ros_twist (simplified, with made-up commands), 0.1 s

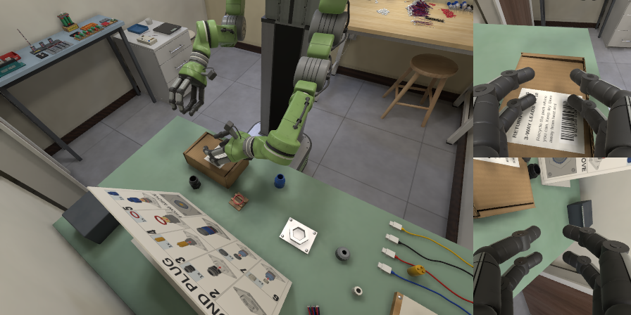R 532 -88 170, 81 10 -58, 59 -16 79, 25, tips 18 -20 146, 18 20 147, -18 21 147, -18 -21 147. L 562 49 90, 4 -88 -47, -100 -4 -1, 40, tips 18 28 147, 18 -28 147, -18 -28 147, -18 28 147. Base. Camera 876 396 626, -46 -39 -80, -55 83 -8

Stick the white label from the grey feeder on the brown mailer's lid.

right_twist: {linear: {x: 0.003, y: -0.001, z: -0.002}, angular: {x: 0.00, y: 0.00, z: 0.00}}
right_gripper: {position: 0.025}
right_thumb: {thumb_x: 0.000, thumb_y: 0.000, thumb_z: 0.000}
right_index: {index_x: 0.000, index_y: 0.000, index_z: 0.000}
right_middle: {middle_x: 0.000, middle_y: 0.000, middle_z: 0.000}
right_ring: {ring_x: 0.000, ring_y: 0.000, ring_z: 0.000}
left_twist: {linear: {x: -0.001, y: 0.063, z: 0.049}, angular: {x: 0.00, y: 0.00, z: 0.00}}
left_gripper: {position: 0.041}
left_thumb: {thumb_x: 0.000, thumb_y: 0.000, thumb_z: 0.000}
left_index: {index_x: 0.000, index_y: 0.000, index_z: 0.000}
left_middle: {middle_x: 0.000, middle_y: 0.000, middle_z: 0.000}
left_ring: {ring_x: 0.000, ring_y: 0.000, ring_z: 0.000}
cmd_vel: {linear: {x: 0.000, y: 0.000}, angular: {z: 0.00}}
